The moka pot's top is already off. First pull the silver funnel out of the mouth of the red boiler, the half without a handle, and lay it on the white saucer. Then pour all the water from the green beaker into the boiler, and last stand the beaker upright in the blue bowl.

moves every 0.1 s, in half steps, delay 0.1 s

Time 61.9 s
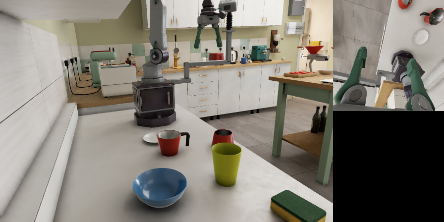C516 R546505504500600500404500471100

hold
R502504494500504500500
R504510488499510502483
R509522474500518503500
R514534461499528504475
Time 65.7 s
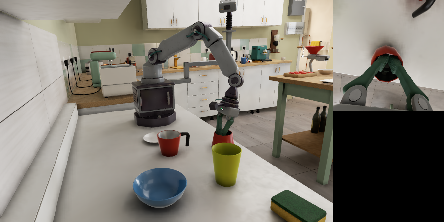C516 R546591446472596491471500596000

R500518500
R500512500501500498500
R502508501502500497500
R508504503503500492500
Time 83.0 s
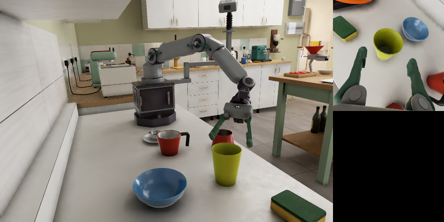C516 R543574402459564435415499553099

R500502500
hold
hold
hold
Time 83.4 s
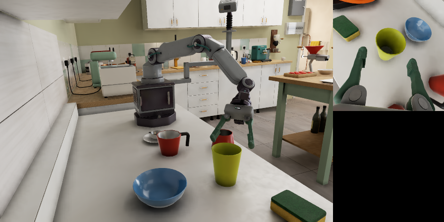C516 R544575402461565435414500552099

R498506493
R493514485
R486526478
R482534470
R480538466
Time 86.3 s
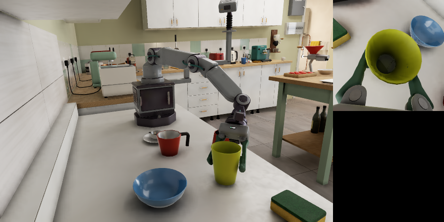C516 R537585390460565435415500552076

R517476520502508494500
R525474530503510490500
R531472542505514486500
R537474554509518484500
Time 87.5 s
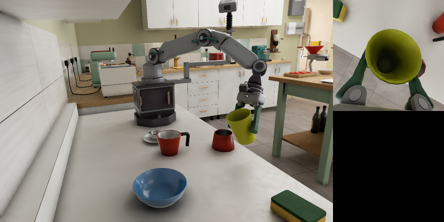C516 R563573432467589470450510586076

R536494586520524483500
R530498578523522482500
R523500566521516481500
R518502553520514480500
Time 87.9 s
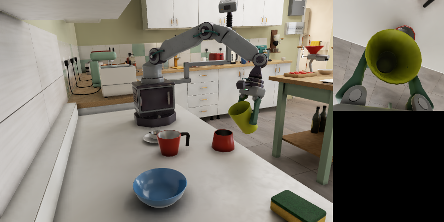C516 R569572447474596486463504593076

R510504537518510479500
R504504522515506479500
R497502508511504478500
R493500500507502480500
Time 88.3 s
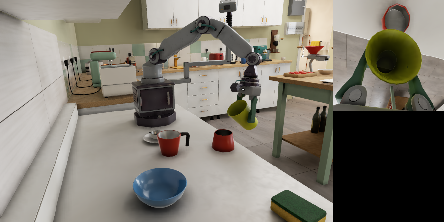C516 R571573454491600499469498595076

R491500496505502484500
R492500497502502487500
R492498497500502490500
R494498498499500494500
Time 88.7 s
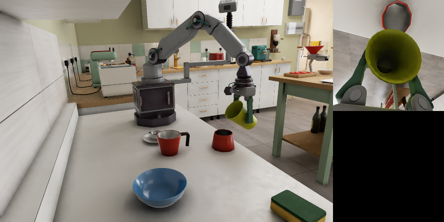C516 R569573453502600501471500596076

R497498498500500497500
hold
R500500500
hold
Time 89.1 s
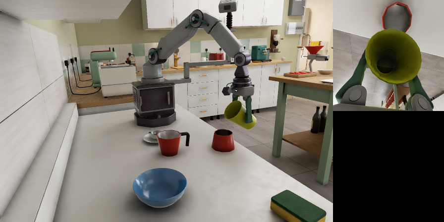C516 R569573453503600501471500596076

hold
R500502500502500497500
R499506502504500495500
R499512502505500489500
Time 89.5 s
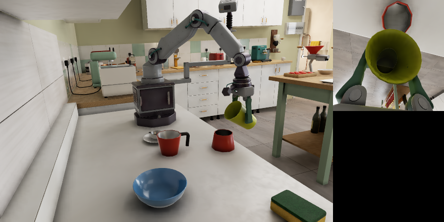C516 R569573453505600502471500596076

R500516503506498485500
R499516502506500482500
R497514498506500482500
R497510498506500482500
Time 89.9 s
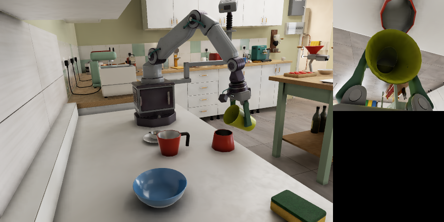C516 R568577453517598506470499596076

R497506498505500484500
R498500499505500484500
R498496499503500485500
R498496499505500486500
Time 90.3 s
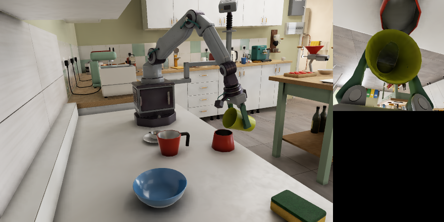C516 R568577453529595509470500595076

R498496499504502488500
R500496500504500488500
R500494500504500488500
R498496499505500489500
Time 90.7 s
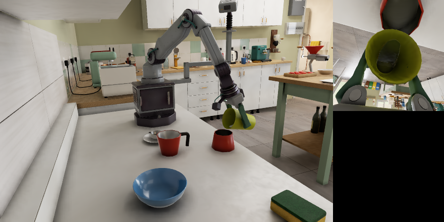C516 R568576453537592512471500596076

R498496499504500488500
R498496499504500488500
R497494500503500490500
R497494500504500488500
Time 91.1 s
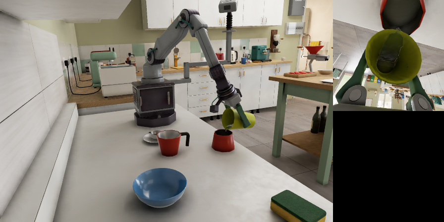C516 R567576453545588514471500596076

R498494499504500488500
R498494499504500488500
R497494500505500486500
R496494499506500485500
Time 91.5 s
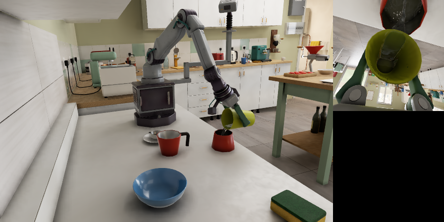C516 R567574453553583517471500596076

R494494498506500485500
R494492498506500482500
R492490497506500478500
R490490497508500476500
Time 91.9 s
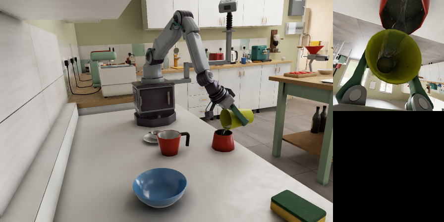C516 R565573452564574520471500596076

R490488497509500474500
R489488495510500473500
R488488493510500473500
R488488493506500475500
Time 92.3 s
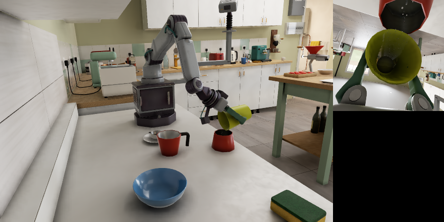C516 R563570451577558524471499596076

R488490496506500478500
R492492497505500484500
R496494499503500490500
hold
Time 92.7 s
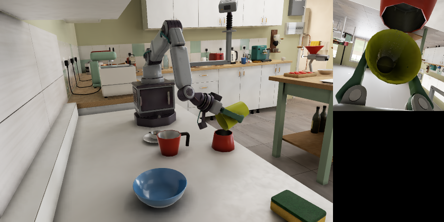C516 R561569451584547526470500596076

hold
hold
hold
hold
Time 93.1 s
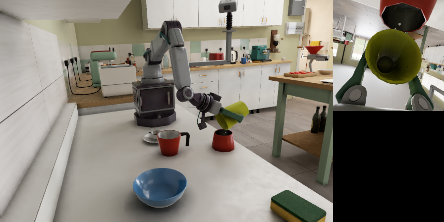C516 R561569451584547526471500596076

hold
hold
hold
hold
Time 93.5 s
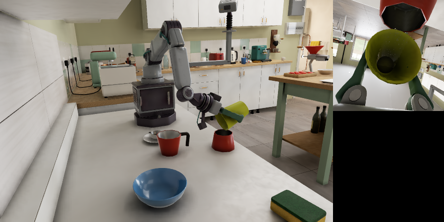C516 R561569451584547526470500596076

hold
hold
hold
hold
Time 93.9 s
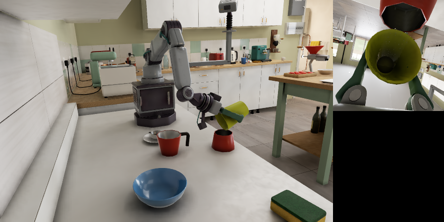C516 R561569451584547526471500596076

R503502500499500504500
R504504501497500510500
R509506504494500518500
R512508507494500525500
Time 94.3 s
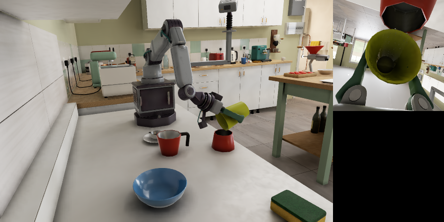C516 R562569451581554525471500596076

R514512508491498533500
R516512509489498539500
R514510508488498543500
R509506504487500542500
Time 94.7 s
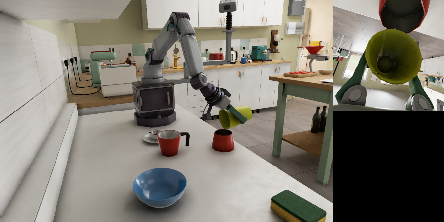C516 R565572453562575521470498595076

R501502491482498539500
R490500476480494535500
R471498452479490529500
R451496432477488528500
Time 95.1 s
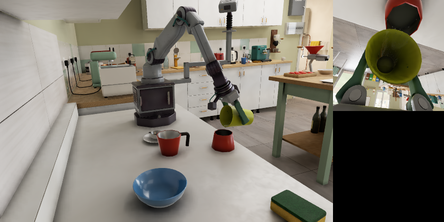C516 R563572447540591511466503594076

R431496418476486530500
R417498407473484530500
R409500404472482532500
R405498406473482534500
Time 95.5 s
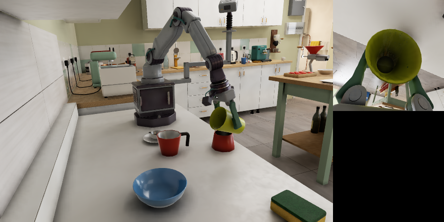C516 R546571428519598497453511588076

R402498407473484537500
R402498407473486540500
R403496405472486542500
R405496406471486543500
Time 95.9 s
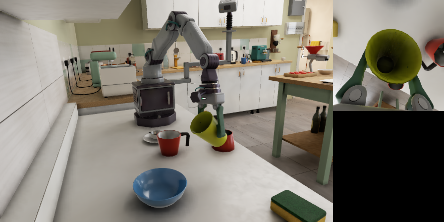C516 R528570411496598482442512580076

R405498406471488543500
R406500405471488543500
R405504406472488542500
R407508410472490542500
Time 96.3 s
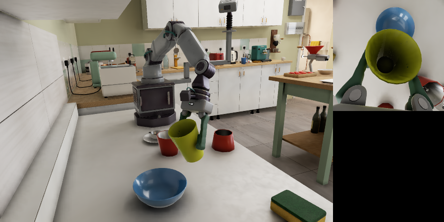C516 R505570389466585459430507572076

R415512423473490537500
R430512439478492531500
R449508458485494524500
R467506474490496517500
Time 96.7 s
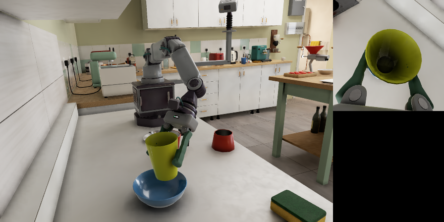C516 R490572375451568445426501567076

R482504487
hold
hold
hold
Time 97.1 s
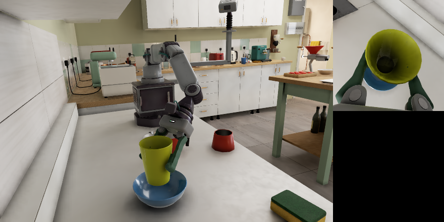C516 R487572373449564443425500566076

R500506503
R500514503
R502526501
R503534500
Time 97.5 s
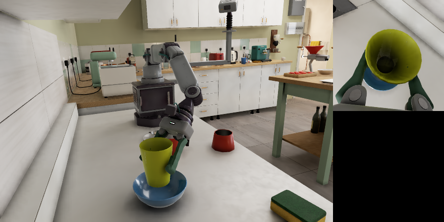C516 R488575374449564443425500566076

R500540500
R499538502
R499528502
R500518500
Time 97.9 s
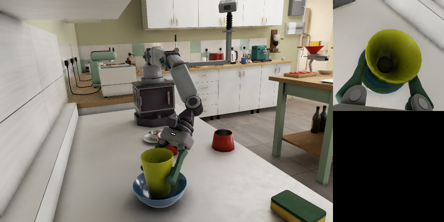C516 R488583374449564443425500566076

hold
R500502500
hold
hold
